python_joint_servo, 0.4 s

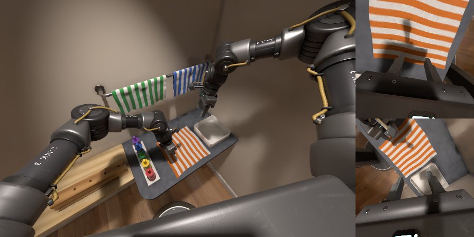R joints 115 31 -127 102 -53 19 75, 544 -225 321, 1 17 -98, 100 -6 0, 58. L joints 76 -2 -111 82 -58 -13 103, 470 -43 92, 6 -16 -99, -94 -35 0, 50. Torso joints 880. Base. Head -11 49. Camera 127 -15 773, 65 -13 -75, -20 -98 0
right.servo_j([2.015, 0.541, -2.220, 1.779, -0.921, 0.340, 1.302])
right.gripper.move(0.058)
left.servo_j([1.327, -0.034, -1.930, 1.424, -1.017, -0.231, 1.789])
left.gripper.move(0.050)
torso.move(0.880)
base.move(0.000, 0.000, 0.000)
head.move(-0.199, 0.851)

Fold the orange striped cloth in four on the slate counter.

right.servo_j([1.806, 0.544, -2.210, 1.685, -0.855, 0.243, 1.072])
left.servo_j([1.299, -0.038, -1.945, 1.389, -0.992, -0.239, 1.758])
